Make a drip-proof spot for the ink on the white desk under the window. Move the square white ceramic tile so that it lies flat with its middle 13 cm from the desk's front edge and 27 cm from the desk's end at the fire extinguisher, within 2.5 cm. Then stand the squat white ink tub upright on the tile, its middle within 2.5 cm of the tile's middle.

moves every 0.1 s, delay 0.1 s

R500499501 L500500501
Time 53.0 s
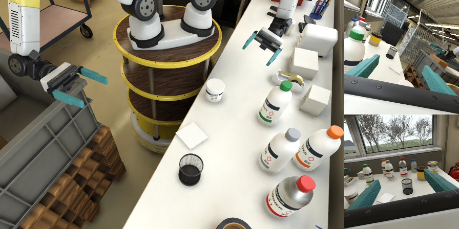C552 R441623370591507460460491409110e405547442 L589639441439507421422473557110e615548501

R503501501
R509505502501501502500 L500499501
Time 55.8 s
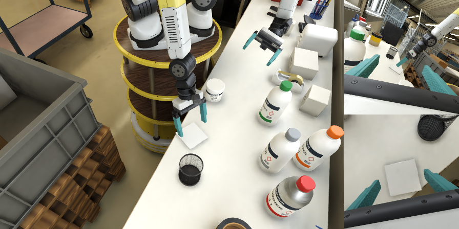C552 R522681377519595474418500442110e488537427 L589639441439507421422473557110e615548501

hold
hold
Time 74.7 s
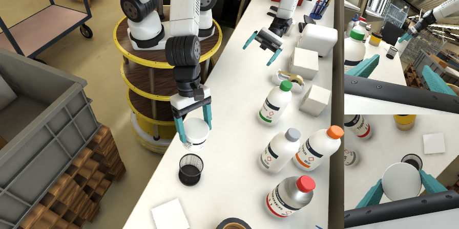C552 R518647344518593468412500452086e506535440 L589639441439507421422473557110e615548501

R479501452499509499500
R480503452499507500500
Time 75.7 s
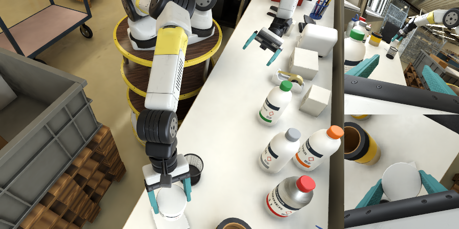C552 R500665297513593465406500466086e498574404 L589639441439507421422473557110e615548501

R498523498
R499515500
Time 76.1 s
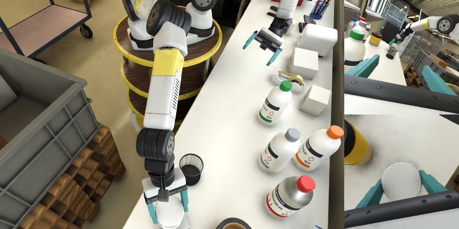C552 R499677294513593464406500466086e497582401 L589639441439507421422473557110e615548501

R499504501
hold
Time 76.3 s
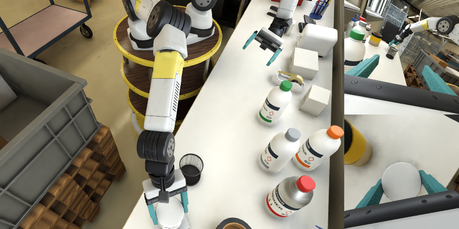C552 R499679294513593464406500466086e497583401 L589639441439507421422473557110e615548501

hold
R499501502500500500524
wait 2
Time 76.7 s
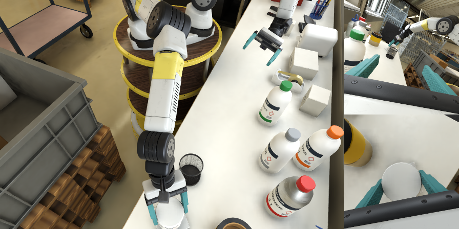C552 R499679294513592464406500466086e497584400 L589639441439507421422473557110e615548501

hold
hold
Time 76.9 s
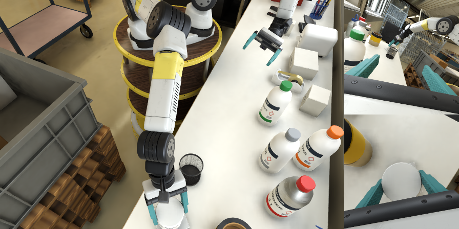C552 R499679294513593464406500466096e497584400 L589639441439507421422473557110e615548501

hold
R499496501
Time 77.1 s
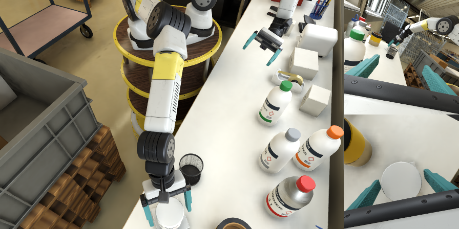C552 R499680294513593464406500466110e497584400 L589639441439507421422473557110e615548501

R499490502
R498481503
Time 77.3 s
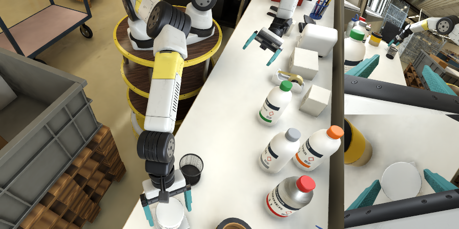C552 R499679294513593464406500466110e497583401 L589639441439507421422473557110e615548501

R498472505
R496463507
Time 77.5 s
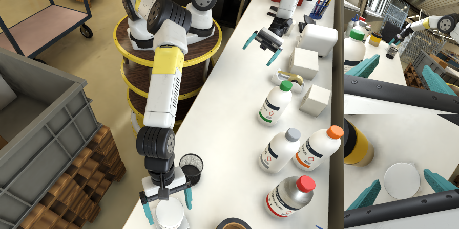C552 R499674295513593464406500466110e497581401 L589639441439507421422473557110e615548501

R495455509
R495454511
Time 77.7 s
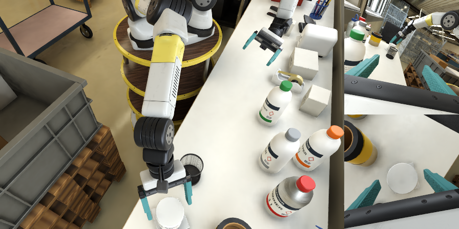C552 R498665296513592464406500466110e497575404 L589639441439507421422473557110e615548501

R496459511
R496468510
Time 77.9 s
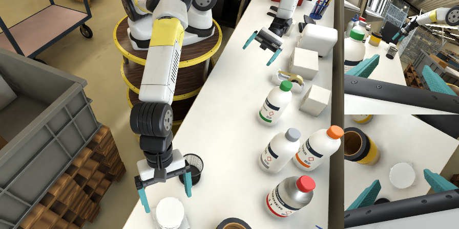C552 R497655299513592464406500466110e497568407 L589639441439507421422473557110e615548501

R496477507
R497487505
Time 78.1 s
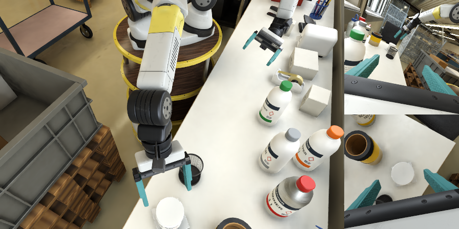C552 R497649301513592464406500466110e497563409 L589639441439507421422473557110e615548501

hold
hold
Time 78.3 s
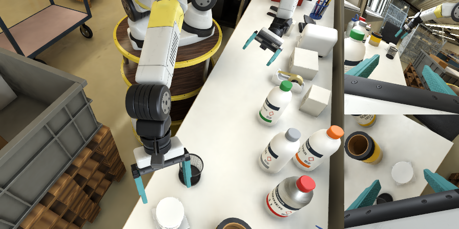C552 R496647301513593464406500466110e497561410 L589639441439507421422473557110e615548501

R499499500
hold
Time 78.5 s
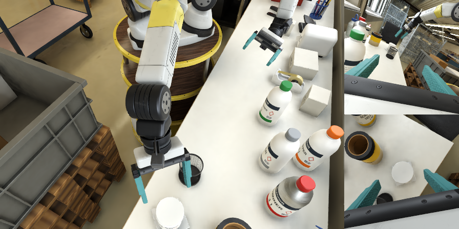C552 R496647301513593464406500466110e497561411 L589639441439507421422473557110e615548501

hold
hold
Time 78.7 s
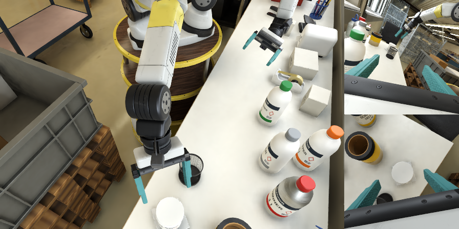C552 R496647301513593464406500466110e497561410 L589639441439507421422473557110e615548501

hold
hold
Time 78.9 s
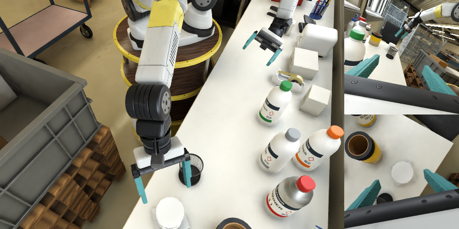C552 R496647301513593464406500466110e497561410 L589639441439507421422473557110e615548501

hold
hold
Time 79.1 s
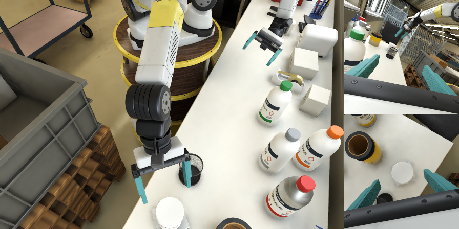C552 R496647301513593464406500466110e497561410 L589639441439507421422473557110e615548501

done
